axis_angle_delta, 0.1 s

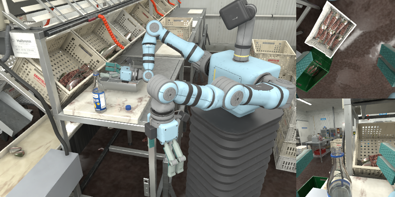R 489 -445 263, 84 -53 16, -53 -85 -4, 119. L 552 212 214, 0 0 -100, 0 100 0, 120. Camera 838 664 708, -42 -77 -48, -87 49 -3

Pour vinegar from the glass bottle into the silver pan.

right position: -1.2 1.3 -6.0; rotation: 0.21 0.79 0.58 8.6
left position: 0.0 -0.1 0.0
